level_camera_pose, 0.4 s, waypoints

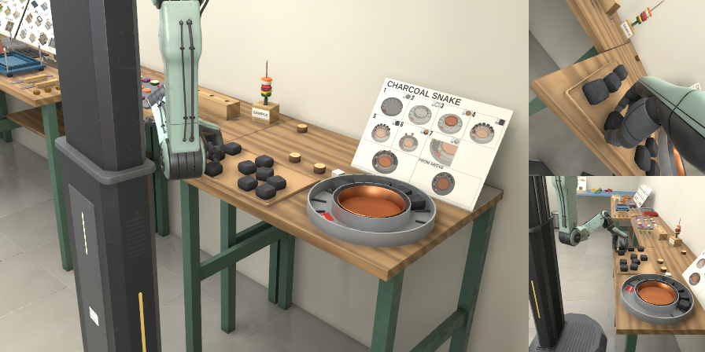R -149 804 1769, 28 94 -20, 60 0 80, 27, tips 20 24 149, 19 88 151, 8 53 89, -13 48 79. Base. Camera 836, 1 43 90, 100 -3 0
R463701692528594480560500580027t500500500i500500500m500500500r500500500 B500500500

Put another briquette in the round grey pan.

R463698692527594479560500580010t502522495i503477495m500500495r500500495
